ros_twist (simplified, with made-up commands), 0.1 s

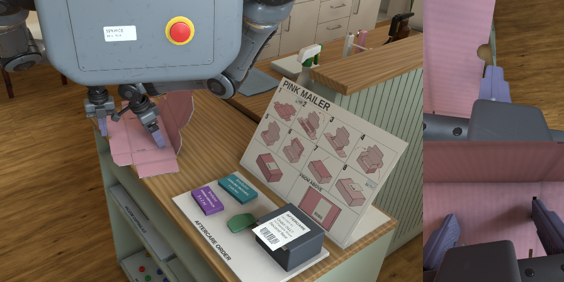R 448 -2 18, 9 -30 -95, -95 -30 0, 94. L 509 174 12, -1 1 -100, -13 99 1, 0. Base. Camera -750 -5 801, 82 -13 -56, -15 -99 1

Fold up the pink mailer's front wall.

right_twist: {linear: {x: 0.000, y: 0.000, z: 0.000}, angular: {x: 0.00, y: 0.00, z: 0.00}}
right_gripper: {position: 0.094}
left_twist: {linear: {x: -0.002, y: -0.029, z: 0.006}, angular: {x: 0.00, y: 0.00, z: 0.00}}
left_gripper: {position: 0.000}
cmd_vel: {linear: {x: 0.000, y: 0.000}, angular: {z: 0.00}}
